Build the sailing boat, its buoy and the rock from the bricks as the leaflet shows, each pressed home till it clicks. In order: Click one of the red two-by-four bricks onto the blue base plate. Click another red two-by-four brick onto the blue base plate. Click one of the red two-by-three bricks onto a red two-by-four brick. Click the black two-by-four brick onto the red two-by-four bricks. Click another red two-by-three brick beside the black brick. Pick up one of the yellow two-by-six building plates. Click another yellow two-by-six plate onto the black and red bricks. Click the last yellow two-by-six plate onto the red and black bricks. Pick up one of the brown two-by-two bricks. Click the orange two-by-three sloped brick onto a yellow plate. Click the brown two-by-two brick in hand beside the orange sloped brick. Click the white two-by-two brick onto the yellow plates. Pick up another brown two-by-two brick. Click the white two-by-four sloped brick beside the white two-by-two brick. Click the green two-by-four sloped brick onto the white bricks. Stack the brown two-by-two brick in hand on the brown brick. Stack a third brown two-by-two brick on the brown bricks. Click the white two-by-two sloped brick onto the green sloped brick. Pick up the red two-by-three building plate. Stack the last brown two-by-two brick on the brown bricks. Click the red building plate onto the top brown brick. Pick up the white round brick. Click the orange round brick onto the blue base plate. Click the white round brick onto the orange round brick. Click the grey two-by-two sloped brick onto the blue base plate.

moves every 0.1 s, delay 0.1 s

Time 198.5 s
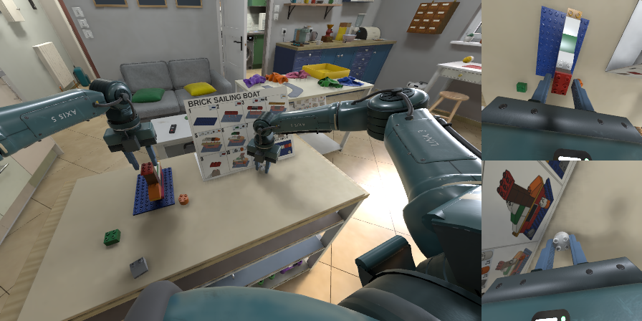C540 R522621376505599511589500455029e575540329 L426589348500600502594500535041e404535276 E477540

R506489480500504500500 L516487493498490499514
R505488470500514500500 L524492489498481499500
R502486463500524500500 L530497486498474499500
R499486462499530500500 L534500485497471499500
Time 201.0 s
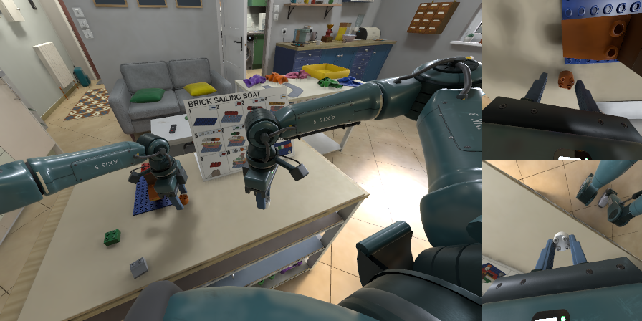C540 R516599320511599496460500408029e583527324 L450620339512599501493500600055e405547277 E477540

hold
hold
L500499500500500500460
L500499500500500500460
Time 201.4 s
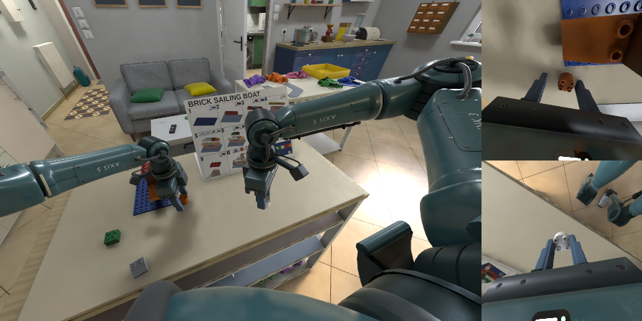C540 R516599320511599496460500408029e583527324 L450621339512599501494500600054e406548277 E477540

L500500500500500500460
L500500500500500500460
hold
hold
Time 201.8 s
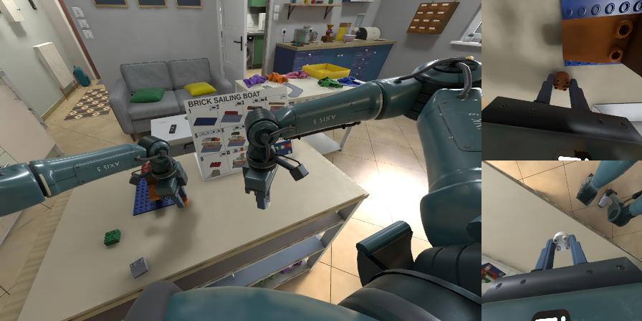C540 R516599320511599496460500408029e583527324 L450621339512599501494500600030e406548277 E477540

L500499500
L500492500
L500482501
L500468501500499500500
L500456500500497500500
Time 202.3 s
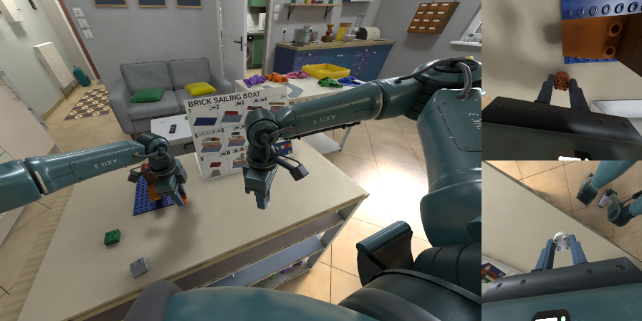C540 R516599320511599496460500408029e583527324 L450617339512599501494500600029e405546276 E477540

L500450500500496500500
L500449500500496500500
L497450500499496500500
L491453499499496500500
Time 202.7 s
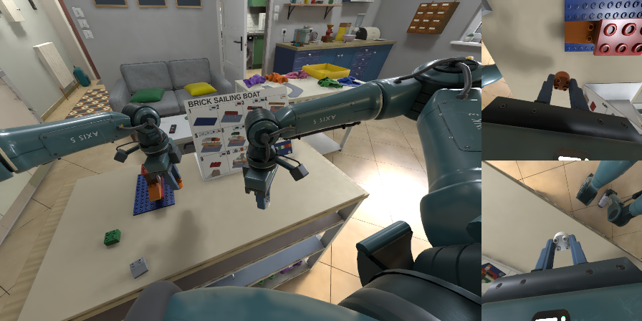C540 R516599320511599496460500408029e583527324 L450597339512599502488499599029e403536275 E477540

L480463498500496500500
L468475497500495500500
L458485496500495500500
L452492496500496500500
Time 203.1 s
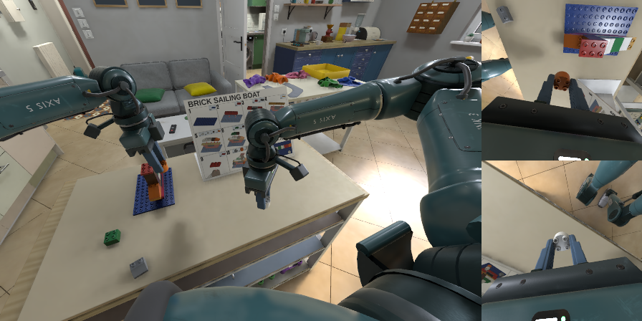C540 R516599320511599496460500408029e583527324 L442580338512599502482500598029e399528271 E477540

L451497495500496500500
L453501496500495500500
L463513497500496501500
L476526497500497501500
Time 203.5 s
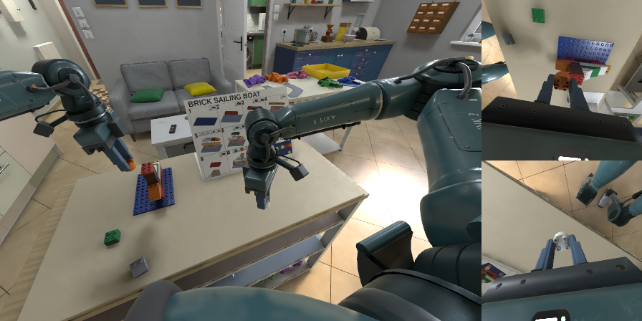C540 R516599320511599496460500408029e583527324 L421578336512599503475500597029e390528263 E477540

L488539499500496500500
L496547500500495500500
L500552500500495500500
L500550500500496500500
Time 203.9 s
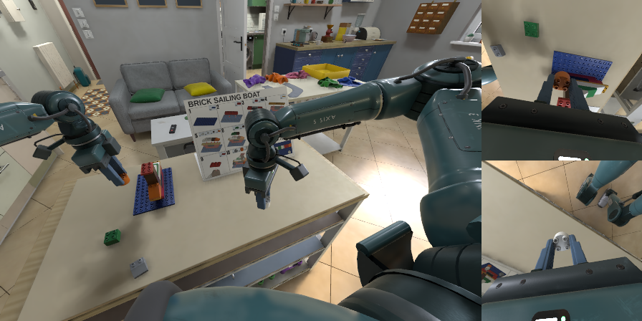C540 R516599320511599496460500408029e583527324 L414594335511599504469500595029e387536261 E477540

L500544499
L500535500500499500500
L501522500
L500510500e501502501
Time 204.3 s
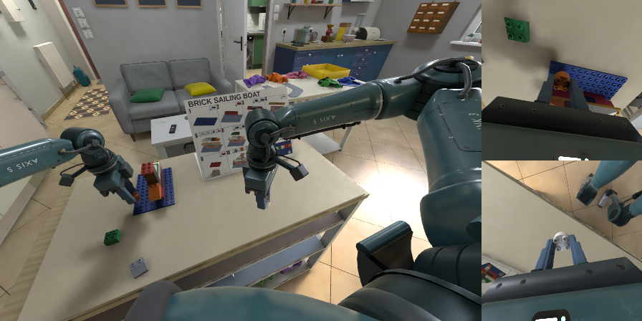C540 R516599320511599496460500408029e583527324 L414614335511599504465501594029e388546262 E477540

L500503500e500496499
Le500497499
hold
hold
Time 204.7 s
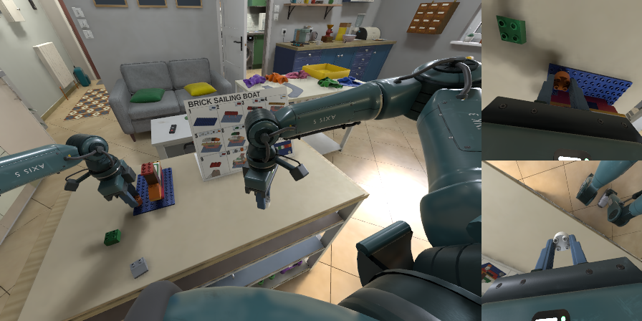C540 R516599320511599496460500408029e583527324 L414616335511599504465500594029e388545263 E477540

hold
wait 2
L499504500
L499508501
L500509501
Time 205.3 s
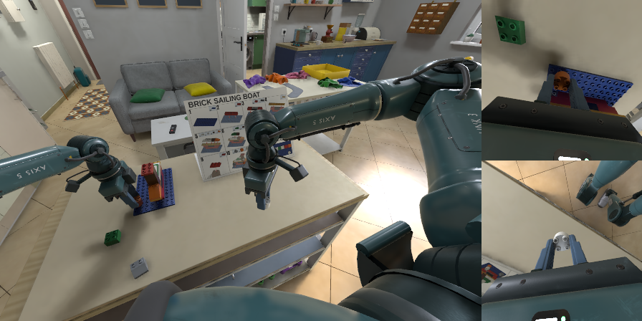C540 R516599320511599496460500408029e583527324 L414618335511599504465500594029e388546263 E477540

L500506500
L500504499
hold
hold
L500508499
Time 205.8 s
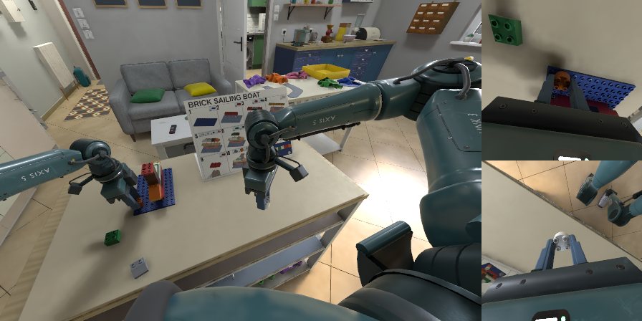C540 R516599321511599496460500408029e583527324 L414619335511599504465500594029e389547263 E477540

L500512499
L500511499
L500510499
hold
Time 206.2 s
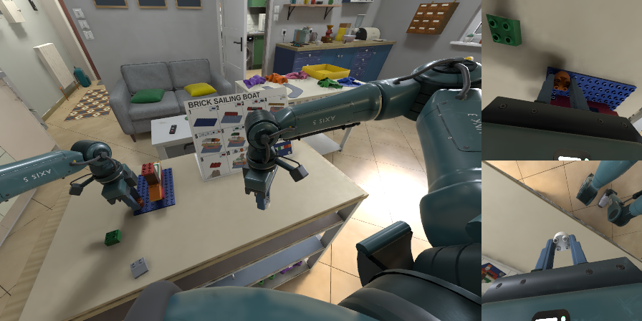C540 R516599321511599496460500408029e583527324 L414620336511599504465500594029e389548264 E477540

hold
L500505499
L500501499499500501511
L500500499
L500498500500500500500
hold
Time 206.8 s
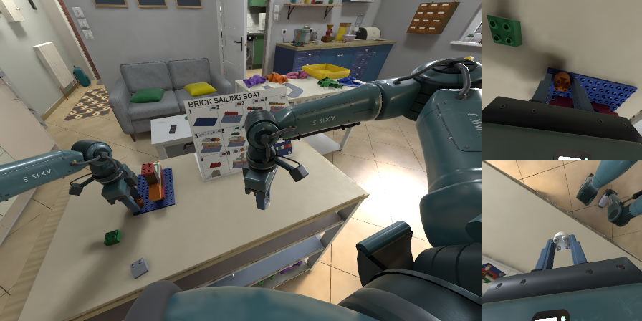C540 R516599320511599496460500408029e583527324 L414620335510599504465500594040e389547263 E477540

L500498500
L500492500
L498483499
L490473495
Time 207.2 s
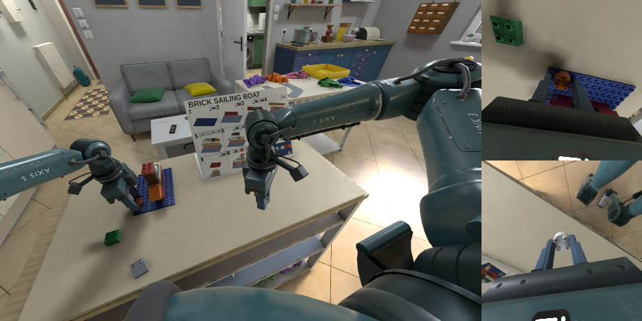C540 R516599320511599496460500408029e583527324 L414619335511599504465500594040e389547263 E477540

L480465490
R500500500 L473463485
L469463482
L468464482
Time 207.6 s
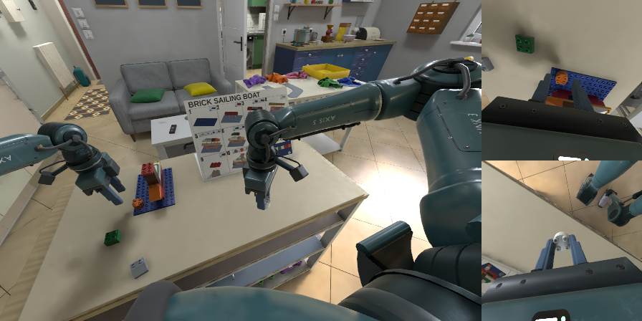C540 R516599320511599496460500408029e583527324 L406605331511599504465500594040e383540257 E477540

L470467484
L478476488
L487485492
L494494497
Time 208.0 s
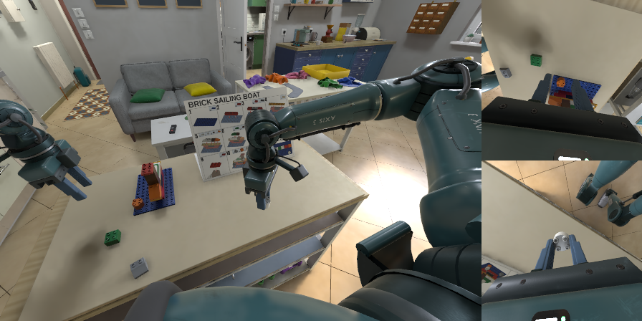C540 R516599321511599496460500408029e583527324 L394591324511599504465500594040e378534248 E477540

hold
L500500500
hold
L500500500 B500500501
B500500506
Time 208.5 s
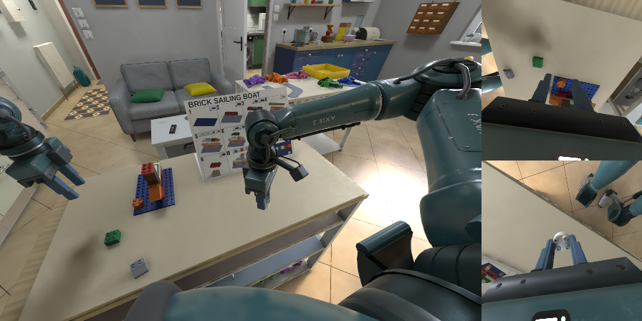C540 R516599321511599496460500408029e583527324 L393589323511599504465500594040e377534247 E477540

B500500516
B500500528
B500500540
B500500549
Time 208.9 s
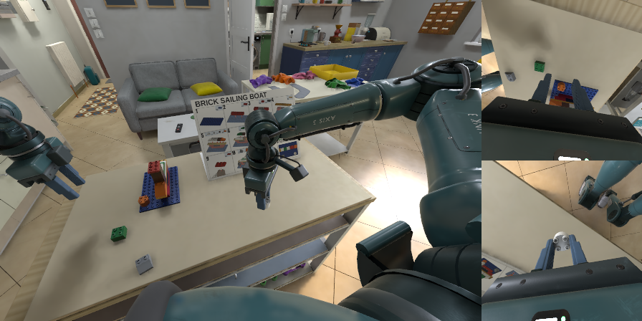C540 R516599321511599496460500408029e583527324 L393589323511599504465500594040e377534247 E477540

B500500558
B500500565
B500500571
B500500575
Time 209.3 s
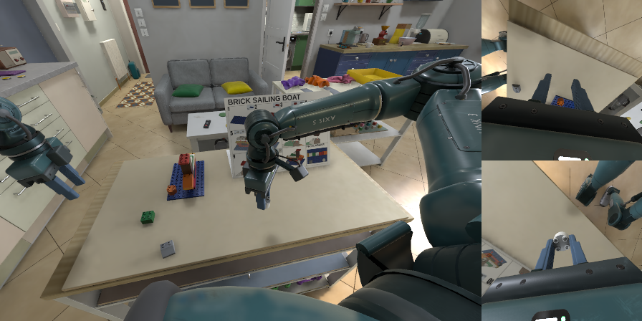C540 R516599321511599496460500408029e583527324 L392589323511599504465500594040e377534247 E477540

B500500577
B500500577
B500500575
B500500572
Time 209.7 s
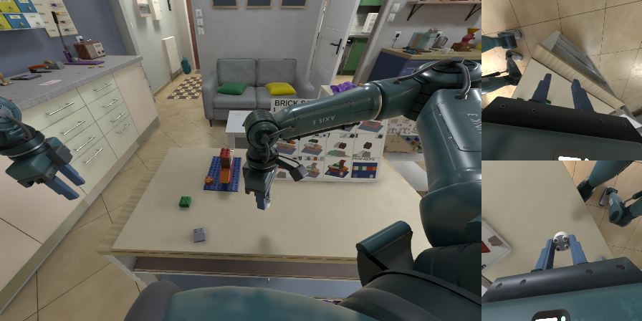C540 R516599321511599496460500408029e583527324 L393589323511599504465500594040e377534247 E477540

B500500567
B500500560
B500499551
B500499542
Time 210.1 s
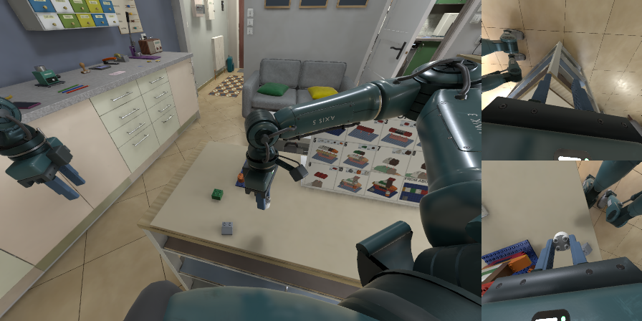C540 R516599321511599496460500408029e581527325 L393589323511599504465500594040e377534244 E477540

B500500532
B500500520
B500500508
hold
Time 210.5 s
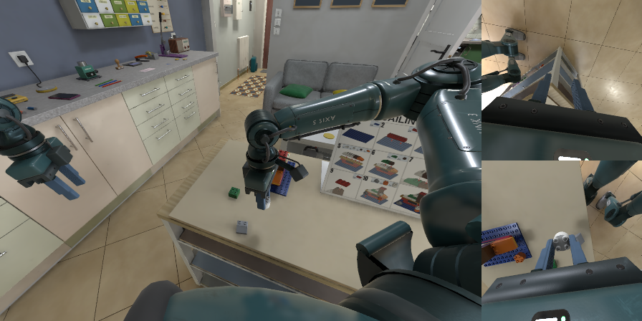C540 R516599321511599496460500408029e583527324 L393589323511599504465500594040e378534247 E477540

hold
hold
hold
R501502509
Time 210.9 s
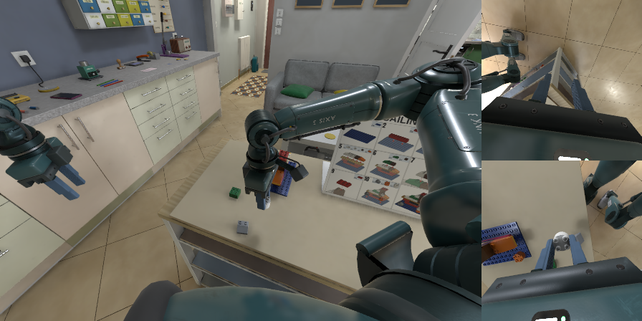C540 R516599321511599496460500408029e583527324 L393589323511599504465500594040e377534247 E477540

R501504520
R502507534
R503509546
R504511552
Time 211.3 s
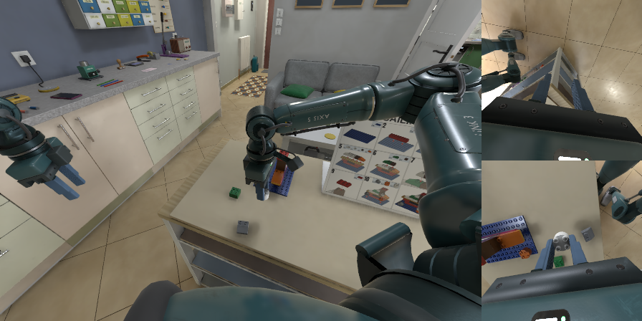C540 R517602335511599495460500408029e583529325 L393589323511599504465500594040e377534247 E477540

R504511553
R504511552e487504506
R503512549
R502515538
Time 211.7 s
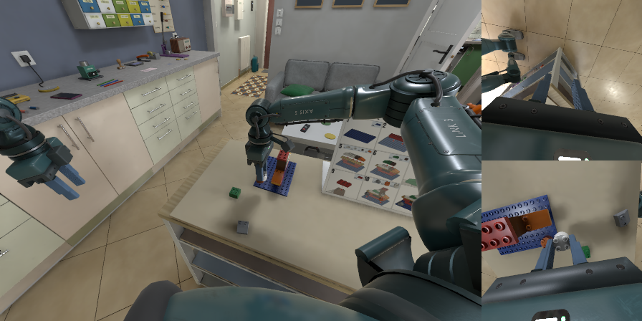C540 R518607357511599495460500408029e577532327 L393589323511599504465500594040e377534247 E477540

R501516524
R500512511
R500507503
R500503500
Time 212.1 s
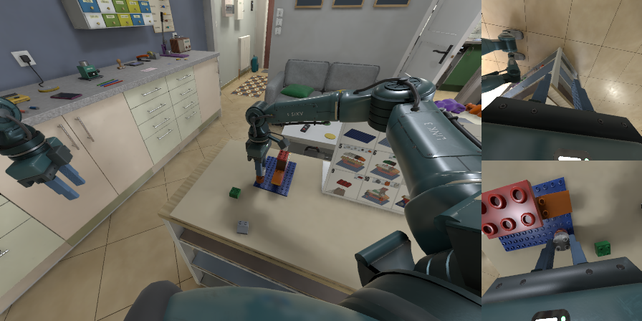C540 R519612363511599495460500408029e574535329 L393589323511599504465500594040e377534247 E477540

R500501500
hold
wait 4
R499505501
R499509502499500499500
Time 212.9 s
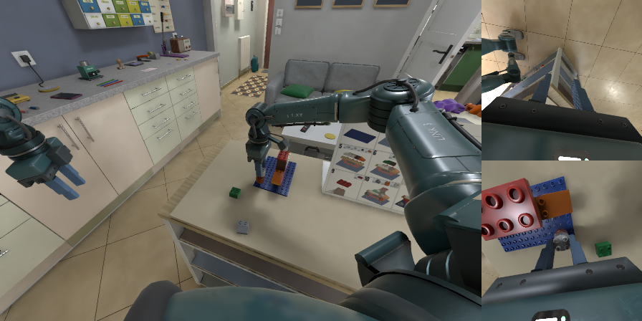C540 R518614364511599496460500408029e574536329 L393589323511599504465500594040e377534247 E477540

R500508502
R500505501500500499500
R500505501
R500505500
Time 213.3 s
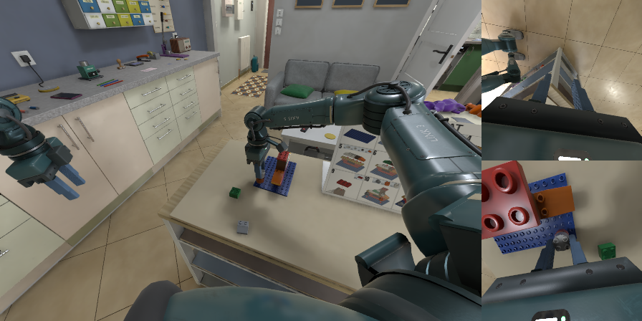C540 R518616364513599495460500408029e572537329 L393589323511599504465500594040e377534247 E477540

R500504500
hold
hold
R500508500
R501512500
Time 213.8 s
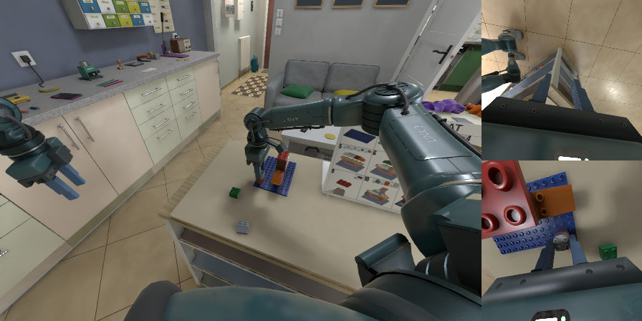C540 R518617364513599495460501408029e572538330 L393589323511599504465500594040e377534247 E477540

R501512500
hold
hold
R501505500
R500501500500500500511
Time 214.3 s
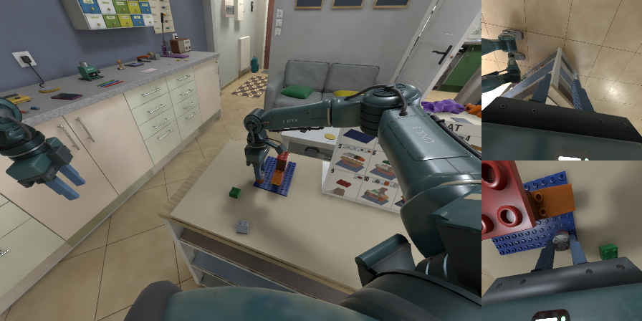C540 R518618365513599495460501408029e571538330 L393589323511599504465500594040e377534247 E477540

R500500500
hold
R500499500
R500498500
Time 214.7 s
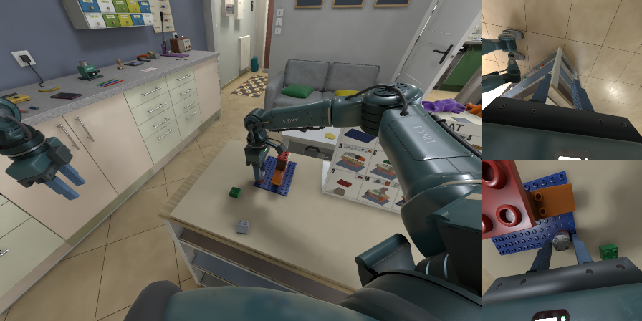C540 R518618364513599495460501408040e572538330 L393589323511599504465500594040e377534247 E477540

R500492500
R500485499500501501500
R497480492500506501500
R495480483500513501505
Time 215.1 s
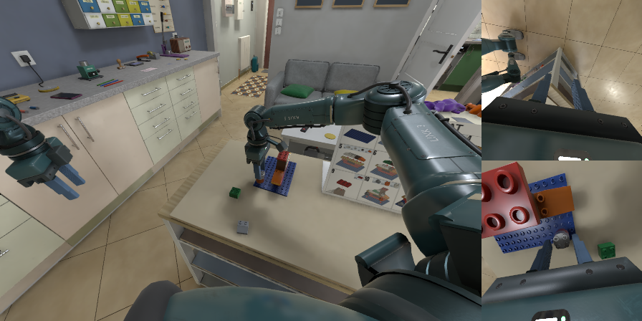C540 R518614364512599495460500408040e573536329 L393589323511599504465500594040e377534247 E477540

R491487474501521502500
R489495467501527502500e509493496
R487500464501529502500e506493497
R487502464502529502500
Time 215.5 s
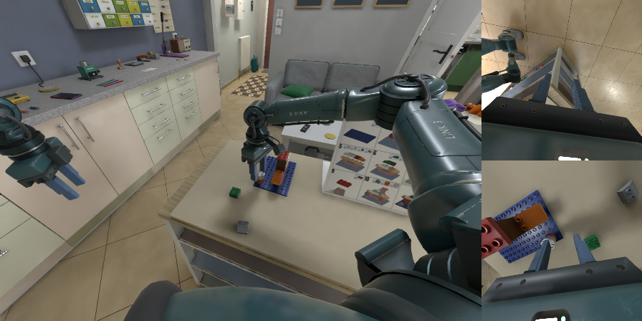C540 R515608353508600494435500424045e577533328 L393589323511599504465500594040e377534247 E477540

R487503464502530502500
R488504464502530501500
R488504465502530501500
R488504464502530501500
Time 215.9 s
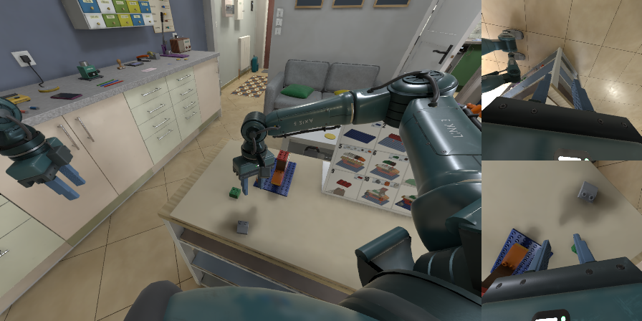C540 R509610338502600495409500459045e578532327 L393589323511599504465500594040e377534247 E477540

R488505464502530500500
R489507466502528500500
R491510472502520500500
R494511479501511500500e486501504
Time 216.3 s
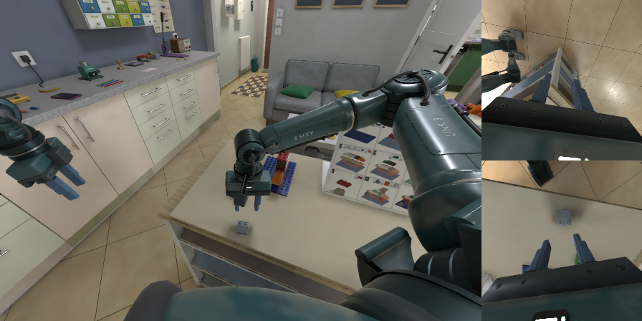C540 R504612322500600499400500502045e575532328 L393589323511599504465500594040e377534247 E477540

R496509489500505500500
R498506497
R500504500
hold
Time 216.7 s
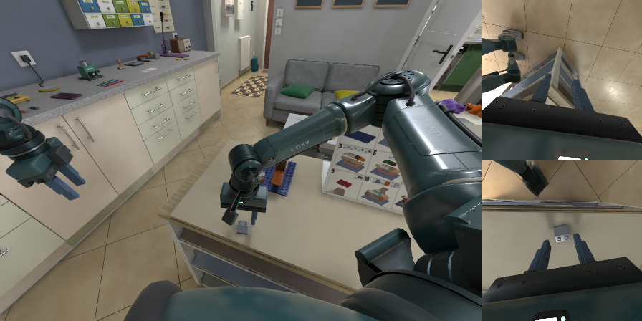C540 R502616316500600500401500513045e571533329 L393589323511599504465500594040e377534247 E477540

hold
hold
hold
R500509500
R499518500
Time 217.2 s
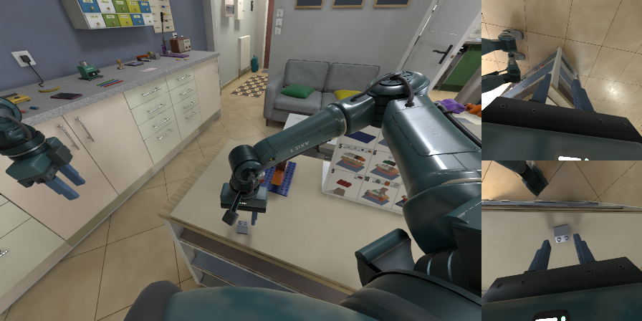C540 R502616316500600500401500512045e571533329 L393589323511599504465500594040e377534247 E477540

R499518501500501500500
R500513501
R500507500
hold
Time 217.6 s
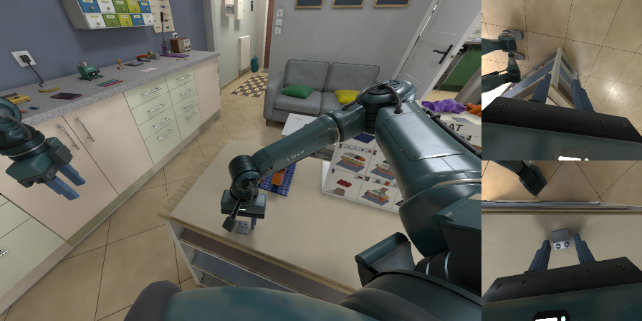C540 R502623317500600500401500513045e569537330 L393589323511599504465500594040e377534247 E477540

hold
R500500500500500500460
R500500500500500500460
R500500500500500500460
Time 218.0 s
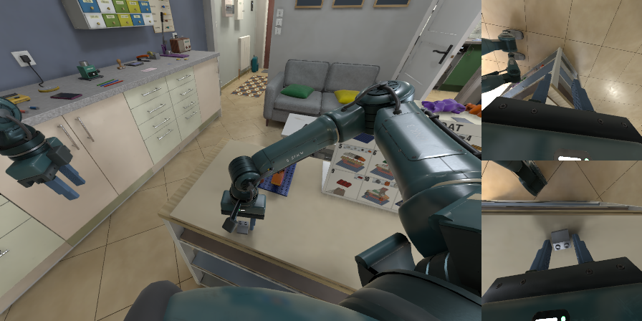C540 R502624317500600500401500513032e569537330 L393589323511599504465500594040e377534247 E477540

hold
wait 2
R500499500
R500493500
R500487502
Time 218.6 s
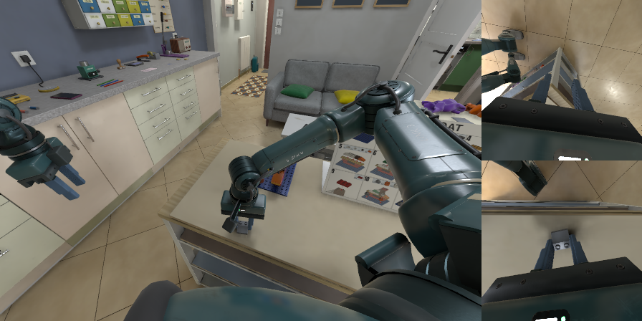C540 R502623317500600500401500513030e569537330 L393589323511599504465500594040e377534247 E477540

R502484512
R503483524500501500500
R505484537500503500500
R506486546500504500500e510491496
